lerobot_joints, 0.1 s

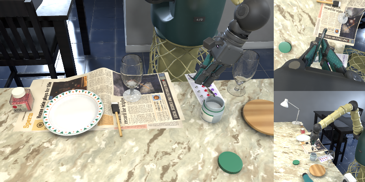R joints 148 -8 8 87 -21 -66 -69, 804 -152 1096, 1 -37 -93, -100 1 -2, 7. Torso joints 549. Camera 1397 -400 1612, -73 5 -68, 6 100 1
{"j1.pos": 148.1, "j2.pos": -8.4, "j3.pos": 7.9, "j4.pos": 86.7, "j5.pos": -20.6, "j6.pos": -65.7, "j7.pos": -68.7, "grip.pos": 6, "t1.pos": 549.4}

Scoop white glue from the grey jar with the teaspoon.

{"j1.pos": 147.8, "j2.pos": -10.6, "j3.pos": 7.6, "j4.pos": 87.3, "j5.pos": -19.5, "j6.pos": -66.7, "j7.pos": -65.2, "grip.pos": 0, "t1.pos": 549.4}
